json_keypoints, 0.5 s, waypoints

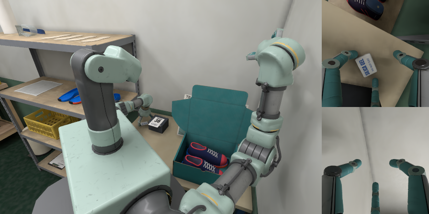R 634 10 668, 84 53 -11, -37 70 61, 75, tips 0 -45 147, 39 23 146, -39 23 146. L 454 709 24, 1 31 -95, 3 95 31, 94, tips 0 55 147, 47 -27 146, -49 -28 147. Base. Camera -27 -305 800, 46 73 -51, 84 -54 -1
{"right": {"points": [532.8, -53.7, 680.4, 651.0, -23.1, 638.7, 616.3, 43.3, 696.5], "thumb": [0.0, -45.0, 146.7], "index": [39.2, 22.9, 146.4], "middle": [-39.2, 22.9, 146.4]}, "left": {"points": [452.3, 672.1, 138.0, 455.5, 763.3, 41.5, 452.6, 654.8, 6.3], "thumb": [0.0, 54.8, 146.7], "index": [46.9, -27.0, 146.4], "middle": [-48.6, -28.3, 146.6]}, "base": [0.0, 0.0, 0.000]}

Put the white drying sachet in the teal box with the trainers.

{"right": {"points": [532.6, -52.8, 680.3, 650.9, -22.3, 638.7, 616.0, 44.3, 696.6], "thumb": [0.0, -45.2, 146.9], "index": [39.4, 23.1, 146.4], "middle": [-39.4, 23.1, 146.4]}, "left": {"points": [452.1, 671.4, 135.3, 454.4, 751.9, 35.4, 451.8, 665.7, 7.1], "thumb": [0.0, 43.5, 146.7], "index": [35.7, -20.5, 146.2], "middle": [-37.5, -21.5, 146.5]}, "base": [-0.1, -0.1, 0.000]}
